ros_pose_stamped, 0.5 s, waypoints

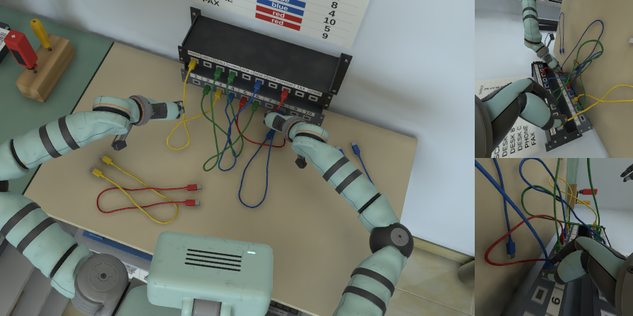R 679 23 105, 71 0 -71, 1 100 2, 4, tips 14 27 105, 13 49 106, 5 38 52. L 532 266 244, 63 22 -74, -33 94 -1, 14, tips 13 -21 104, 13 -57 105, 6 -37 62. Base. Camera 20 -52 1219, 41 11 -91, 33 -94 3
right_pose: {position: {x: 0.6787, y: 0.0231, z: 0.1054}, orientation: {x: 0.010, y: 0.923, z: 0.007, w: 0.384}}
right_gripper: {position: 0.0036}
right_thumb: {thumb_x: 0.0135, thumb_y: 0.0273, thumb_z: 0.1045}
right_index: {index_x: 0.0131, index_y: 0.0489, index_z: 0.1056}
right_middle: {middle_x: 0.0053, middle_y: 0.0381, middle_z: 0.0524}
left_pose: {position: {x: 0.5320, y: 0.2662, z: 0.2436}, orientation: {x: -0.158, y: 0.920, z: 0.058, w: 0.354}}
left_gripper: {position: 0.0135}
left_thumb: {thumb_x: 0.0129, thumb_y: -0.0210, thumb_z: 0.1044}
left_index: {index_x: 0.0130, index_y: -0.0575, index_z: 0.1052}
left_middle: {middle_x: 0.0055, middle_y: -0.0369, middle_z: 0.0618}
base: {forward: 0.0000, left: 0.0000, turn_left: 0.000}

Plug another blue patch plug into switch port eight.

right_pose: {position: {x: 0.6924, y: 0.0201, z: 0.1053}, orientation: {x: 0.011, y: 0.923, z: 0.006, w: 0.384}}
right_gripper: {position: 0.0000}
right_thumb: {thumb_x: 0.0147, thumb_y: 0.0454, thumb_z: 0.0982}
right_index: {index_x: 0.0167, index_y: 0.0305, index_z: 0.0981}
right_middle: {middle_x: 0.0053, middle_y: 0.0382, middle_z: 0.0523}
left_pose: {position: {x: 0.5319, y: 0.2660, z: 0.2436}, orientation: {x: -0.157, y: 0.920, z: 0.058, w: 0.354}}
left_gripper: {position: 0.0138}
left_thumb: {thumb_x: 0.0127, thumb_y: -0.0208, thumb_z: 0.1048}
left_index: {index_x: 0.0130, index_y: -0.0574, index_z: 0.1052}
left_middle: {middle_x: 0.0055, middle_y: -0.0369, middle_z: 0.0619}
